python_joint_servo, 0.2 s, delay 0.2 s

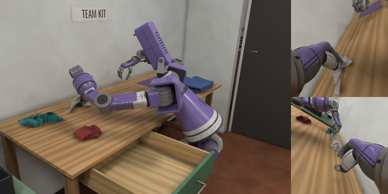R joints 136 95 -80 120 113 -57 -17, 454 -297 968, 20 17 -97, 72 64 26, 31, tips 15 24 124, 21 70 125, 4 70 125, -12 70 122. L joints 113 18 -50 68 87 -77 -32, 642 -9 925, 6 -16 -99, -28 95 -16, 0, tips 14 -39 125, 21 -53 126, 3 -52 126, -13 -47 122. Torso joints 264. Base. Camera -69 1446 1491, 19 -92 -35, -98 -21 3
right.servo_j([2.375, 1.659, -1.389, 2.103, 1.979, -1.000, -0.290])
right.gripper.move(0.031)
right.move_thumb(0.015, 0.024, 0.124)
right.move_index(0.021, 0.070, 0.125)
right.move_middle(0.004, 0.070, 0.125)
right.move_ring(-0.012, 0.070, 0.122)
left.servo_j([1.978, 0.312, -0.865, 1.178, 1.519, -1.350, -0.562])
left.gripper.move(0.000)
left.move_thumb(0.014, -0.039, 0.125)
left.move_index(0.021, -0.053, 0.126)
left.move_middle(0.003, -0.052, 0.126)
left.move_ring(-0.013, -0.047, 0.122)
torso.move(0.264)
base.move(0.000, 0.000, 0.000)

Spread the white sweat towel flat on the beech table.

right.gripper.move(0.032)
left.servo_j([2.023, 0.388, -0.834, 1.383, 1.481, -1.296, -0.274])
left.move_thumb(0.019, -0.076, 0.106)
left.move_index(0.019, -0.030, 0.115)
left.move_middle(0.005, -0.041, 0.120)
